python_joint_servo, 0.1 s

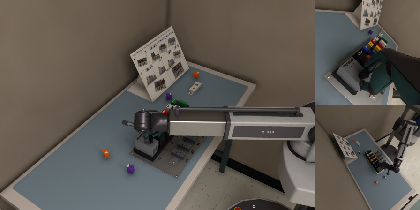R joints -12 88 188 -34 -100 108, 704 34 118, 1 1 -100, -14 -99 -1, 38, tips 14 21 122, 24 74 123, 6 74 123, -8 31 77, -18 32 68. Torso joints 698. Base. Camera 448 968 1142, 18 -74 -65, -97 -24 1
arm.servo_j([-0.215, 1.544, 0.188, -0.601, -1.747, 1.885])
arm.gripper.move(0.038)
arm.move_thumb(0.014, 0.021, 0.122)
arm.move_index(0.024, 0.074, 0.123)
arm.move_middle(0.006, 0.074, 0.123)
arm.move_ring(-0.008, 0.031, 0.077)
arm.move_little(-0.018, 0.032, 0.068)
torso.move(0.698)
base.move(0.000, 0.000, 0.000)

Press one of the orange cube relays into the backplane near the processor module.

arm.servo_j([-0.220, 1.572, 0.184, -0.622, -1.698, 1.765])
arm.move_thumb(0.014, 0.022, 0.122)
arm.move_index(0.024, 0.073, 0.123)
arm.move_ring(-0.009, 0.032, 0.077)
arm.move_little(-0.018, 0.032, 0.070)
